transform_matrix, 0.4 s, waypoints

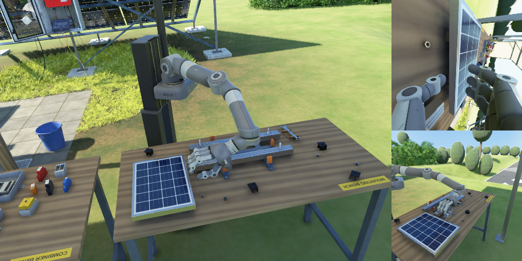R 409 -613 89, -76 -42 -50, -44 -24 87, 48, tips 0 -37 176, 30 34 178, 0 34 178, -30 34 178. Base. Camera 788 -1500 869, -33 79 -51, 94 33 -9
matrix: 0.483 -0.438 -0.758 0.409 -0.876 -0.237 -0.421 -0.613 0.005 0.867 -0.498 0.089; gripper: 0.048; thumb: 0.000 -0.037 0.176; index: 0.030 0.034 0.178; middle: 0.000 0.034 0.178; ring: -0.030 0.034 0.178
base: 0.000 0.000 0.000

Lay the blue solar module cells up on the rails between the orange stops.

matrix: 0.482 -0.435 -0.760 0.389 -0.876 -0.245 -0.415 -0.626 -0.006 0.866 -0.500 0.060
base: 0.000 0.000 0.001
